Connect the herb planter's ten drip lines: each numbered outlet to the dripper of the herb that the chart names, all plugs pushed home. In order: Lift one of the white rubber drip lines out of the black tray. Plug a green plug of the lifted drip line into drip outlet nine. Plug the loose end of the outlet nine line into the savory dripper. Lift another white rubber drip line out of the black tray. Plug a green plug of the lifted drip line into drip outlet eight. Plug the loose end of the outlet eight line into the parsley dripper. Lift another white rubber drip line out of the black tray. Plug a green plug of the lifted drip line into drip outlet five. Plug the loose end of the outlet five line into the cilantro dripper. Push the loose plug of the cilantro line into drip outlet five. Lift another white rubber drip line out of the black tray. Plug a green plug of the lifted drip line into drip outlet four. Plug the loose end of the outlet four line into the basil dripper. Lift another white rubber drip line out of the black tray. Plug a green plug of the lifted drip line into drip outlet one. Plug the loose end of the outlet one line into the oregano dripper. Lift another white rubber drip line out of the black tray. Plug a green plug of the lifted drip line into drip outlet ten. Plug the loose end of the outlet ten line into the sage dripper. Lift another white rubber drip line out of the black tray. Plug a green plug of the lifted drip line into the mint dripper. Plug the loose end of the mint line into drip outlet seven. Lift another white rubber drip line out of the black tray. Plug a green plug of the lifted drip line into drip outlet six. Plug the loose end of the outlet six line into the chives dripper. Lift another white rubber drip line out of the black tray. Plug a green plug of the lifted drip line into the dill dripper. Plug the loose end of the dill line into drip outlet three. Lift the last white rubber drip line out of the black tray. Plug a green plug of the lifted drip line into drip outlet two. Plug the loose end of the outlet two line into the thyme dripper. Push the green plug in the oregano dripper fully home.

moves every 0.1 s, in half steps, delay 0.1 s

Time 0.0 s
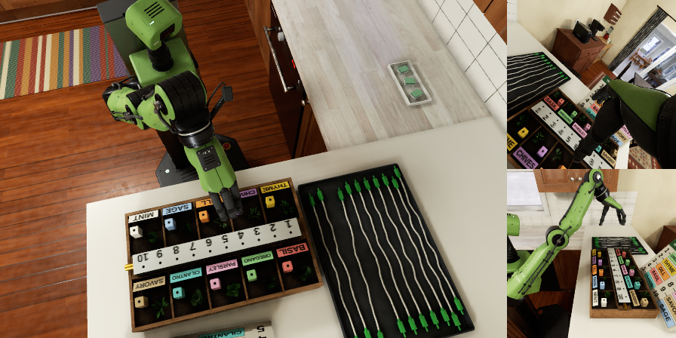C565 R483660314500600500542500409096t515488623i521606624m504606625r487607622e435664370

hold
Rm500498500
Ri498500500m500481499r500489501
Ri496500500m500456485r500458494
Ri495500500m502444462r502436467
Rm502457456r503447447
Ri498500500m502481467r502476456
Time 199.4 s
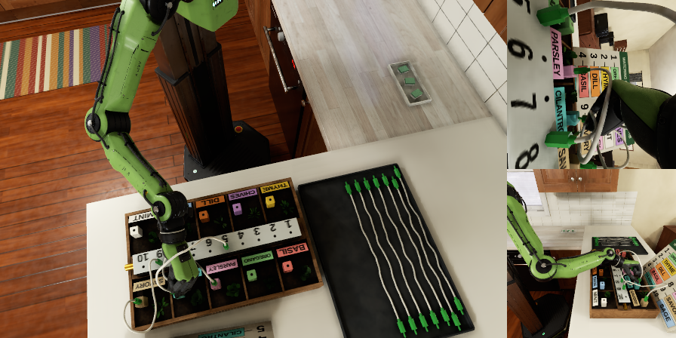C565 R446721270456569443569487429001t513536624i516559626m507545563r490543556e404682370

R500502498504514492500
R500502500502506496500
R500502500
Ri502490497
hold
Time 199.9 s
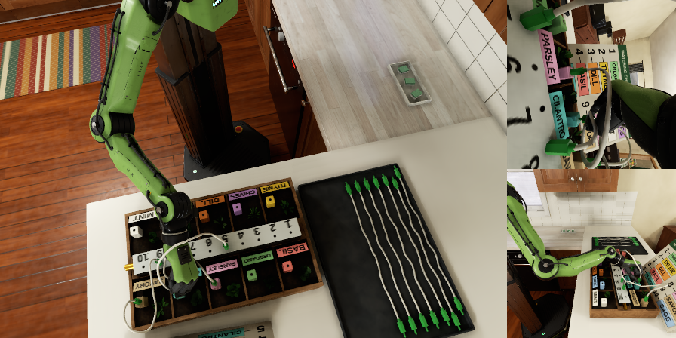C565 R446721270455572447565485425001t513536624i516559626m507545563r490543556e405682369

hold
hold
hold
R502504502t503517494i502482493m500500501r500500501
R502508502502500500500t505527489i505473488
R502510502t506531486i506469485
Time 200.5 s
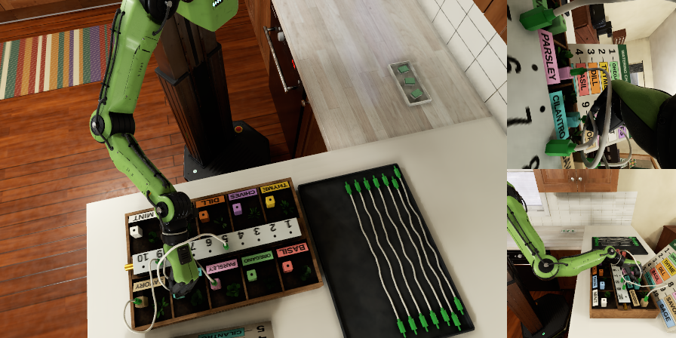C565 R447721270455572447565485425000t512537624i516559626m507545564r490543557e405683369

R500512502
R498516502502500500500m500500499r500500499
R496518500
hold
hold
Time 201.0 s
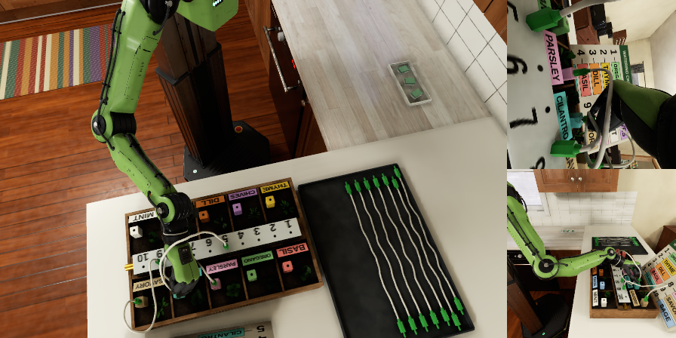C565 R447723270456572447565485426000t511539623i516559626m507545563r490543556e406683370

R496514500
hold
hold
hold
hold
R494510502
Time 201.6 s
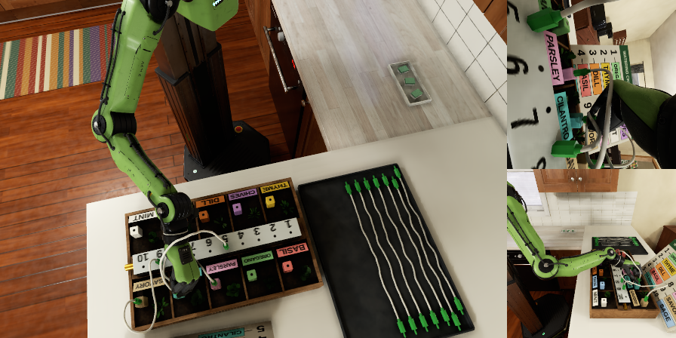C565 R447723270456572447565485426000t510539623i516560626m507545563r490543556e406683370

hold
R492516502
R492522504504500500500
R492524504
R490526502
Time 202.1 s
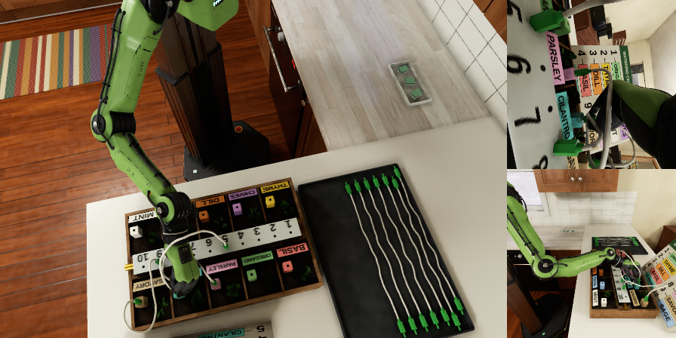C565 R447723271457572446566485426000t509540623i515560626m507545563r490543556e405683370

R488526500
R488526500
hold
R494516500
R496506500
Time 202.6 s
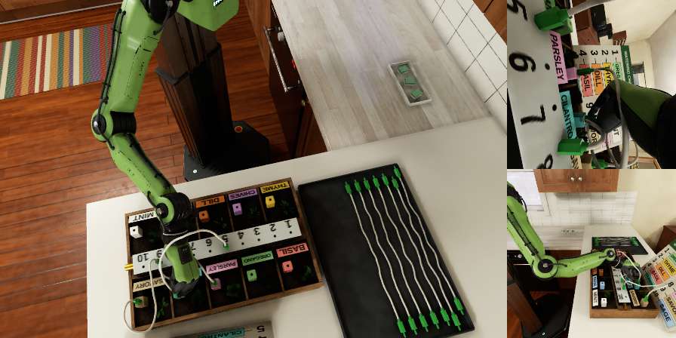C565 R447725271457573447566485426000t509540623i515560626m507545563r490543556e405684370

R498494500502504502500
R498492500
hold
hold
hold
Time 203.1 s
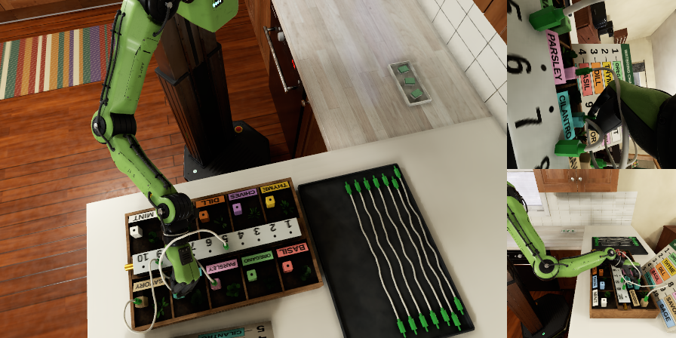C565 R447724270455573448565486425000t511539623i516560626m507545563r490543556e405683370

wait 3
Rt507525488i506471486m500500501r500500501
Rt505511496i502485494m500498503r500498504
Rt504493500i500502498m499499507r500498508
Rt504487501i500508500r500500507
Rt504486501i499509500r500499506
Rt502487501i499508500m500500502
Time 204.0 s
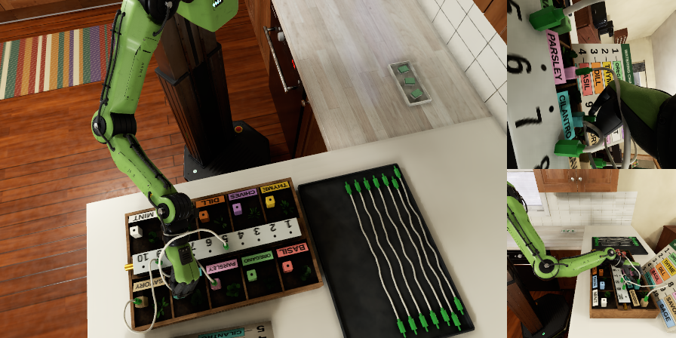C565 R447724271455573448565486425011t515529624i515566625m506544570r490542564e406683370

Rt502491500i500503500m500500502
Rm500500502
Ri500499500m500500502
Rm500500502
R504488508t500500501m500500502
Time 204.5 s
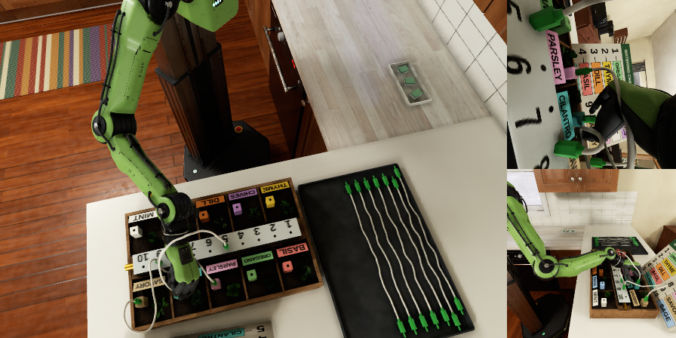C565 R447724271455573448564486425020t516521624i515569625m506543572r490540566e406683370

R514472520498500500500t500501500m500500502
R519454538t500502500i500499500
R515446560
R508450584t500502500
R500460600t500501500
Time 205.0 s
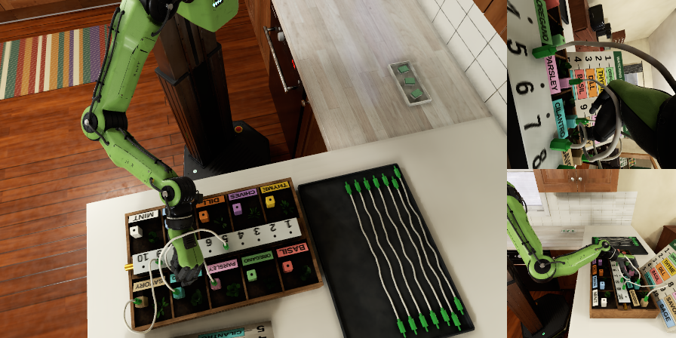C565 R450713283455572447564485425017t515524624i515569625m506543574r490540566e397678371

R498472606t500501500
R500478608504500500500
R503478614506502500500
R507468626506502500500
R507454634504504500500t500499501
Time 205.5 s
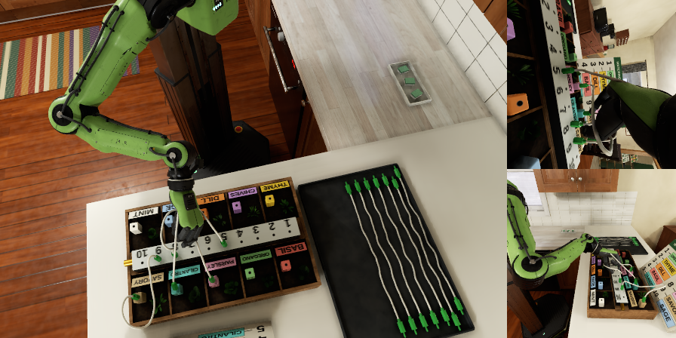C565 R449711306452574453563492423015t515526624i515569625m506543574r490540566e386668372

R507450630502506504500
R517456612502504504500
R528468589502502502500
R529484565502500498500r500500501
R517504530t500500499
